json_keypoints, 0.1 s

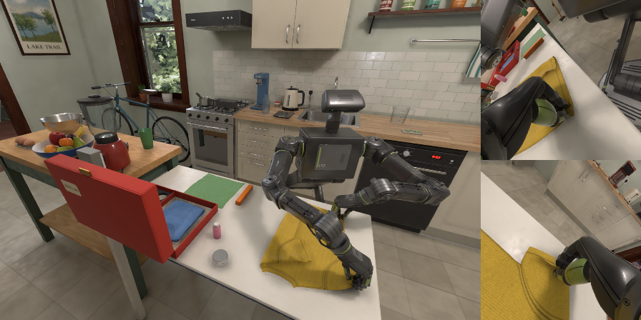R 623 -101 817, 2 2 -100, 32 95 2, 2, tips 15 38 125, 21 57 125, 4 53 126, -12 53 122, -27 54 109. L 325 -18 816, -1 -5 -100, 49 87 -5, 1, tips 15 -34 125, 21 -49 125, 4 -51 126, -13 -52 122, -27 -54 109. Base. Camera 1073 -468 1469, -89 0 -45, 0 100 1
{"right": {"points": [620.9, -102.9, 936.6, 619.3, -111.1, 816.4, 626.2, -90.6, 816.9], "thumb": [15.3, 38.5, 124.9], "index": [20.9, 56.6, 125.4], "middle": [4.4, 53.5, 125.8], "ring": [-12.5, 53.4, 121.8], "little": [-27.4, 53.9, 109.4]}, "left": {"points": [326.2, -12.2, 936.3, 329.8, -9.3, 815.9, 319.5, -27.6, 817.0], "thumb": [14.5, -34.2, 125.4], "index": [21.1, -49.5, 125.4], "middle": [3.7, -51.0, 125.6], "ring": [-12.6, -52.1, 121.7], "little": [-27.4, -53.9, 109.2]}, "base": [0.0, 0.0, 0.000]}

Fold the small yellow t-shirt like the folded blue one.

{"right": {"points": [619.9, -104.8, 934.3, 618.1, -112.5, 814.1, 624.6, -93.0, 814.5], "thumb": [15.3, 44.9, 124.4], "index": [20.9, 51.2, 125.5], "middle": [4.4, 47.6, 125.3], "ring": [-12.5, 48.4, 121.8], "little": [-27.5, 49.4, 109.4]}, "left": {"points": [326.1, -12.4, 933.0, 328.9, -10.0, 812.6, 319.1, -27.4, 813.7], "thumb": [15.1, -44.8, 123.4], "index": [20.6, -45.2, 124.0], "middle": [3.7, -46.6, 125.6], "ring": [-12.6, -47.2, 121.7], "little": [-27.5, -49.4, 109.2]}, "base": [0.0, -0.1, 0.000]}
